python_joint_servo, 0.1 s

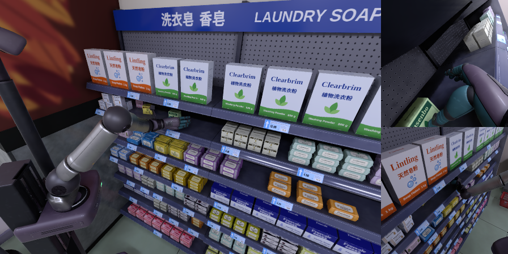R joints 2 46 55 101 33 -62 19, 634 348 44, 66 71 -24, 75 -64 17, 96, tips 15 -12 123, 21 106 124, 4 106 125, -13 107 122, -28 104 102. Torso joints 895. Camera 405 -642 545, 25 84 -49, 96 -28 0
arm.servo_j([0.036, 0.800, 0.955, 1.769, 0.574, -1.084, 0.326])
arm.gripper.move(0.096)
arm.move_thumb(0.015, -0.012, 0.123)
arm.move_index(0.021, 0.106, 0.124)
arm.move_middle(0.004, 0.106, 0.125)
arm.move_ring(-0.013, 0.107, 0.122)
arm.move_little(-0.028, 0.104, 0.102)
torso.move(0.895)

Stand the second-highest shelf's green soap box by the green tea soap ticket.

arm.servo_j([0.015, 0.796, 0.956, 1.782, 0.581, -1.115, 0.325])
